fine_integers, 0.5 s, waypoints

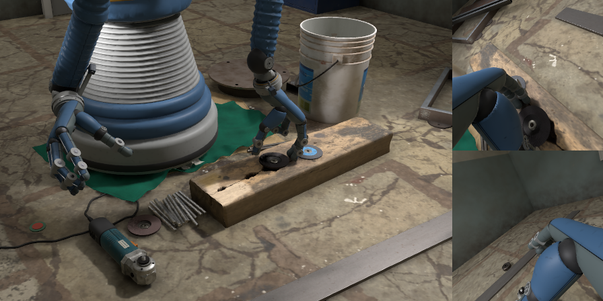R 508 -379 272, 79 32 -52, 43 -90 10, 154, tips 26 -17 196, 37 167 199, 7 168 200, -22 168 194. L 548 201 134, -8 -27 -96, -26 -92 28, 116, tips 27 -3 198, 42 -145 200, 11 -145 199, -19 -64 107. Camera 1627 -858 976, -68 54 -49, 61 79 1
50769,-37850,27237,-25428,-6550,-14685,15360,2635,-1732,19637,3710,16702,19851,698,16783,19960,-2205,16841,19372,54791,20100,13440,28292,-3958,-553,11556,2683,-349,19767,4153,-14465,19951,1070,-14523,19947,-1870,-6443,10675

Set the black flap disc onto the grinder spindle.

50779,-37835,27241,-25429,-6555,-14699,15360,2630,-1731,19637,3712,16701,19851,695,16783,19960,-2208,16840,19372,53464,15689,13567,28167,-3939,-624,11626,2685,-385,19769,4186,-14578,19977,1170,-14626,19947,-1876,-6440,10720
